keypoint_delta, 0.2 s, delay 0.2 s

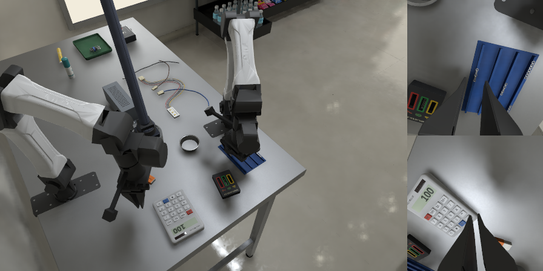R -167 717 371, 9 100 -1, -99 9 8, 8. L 85 773 603, 0 100 1, 80 -1 60, 26. Camera 814, 0 76 65, 100 0 0

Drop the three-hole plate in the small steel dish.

R500500500500500500500500500 L499507501492501490512501504
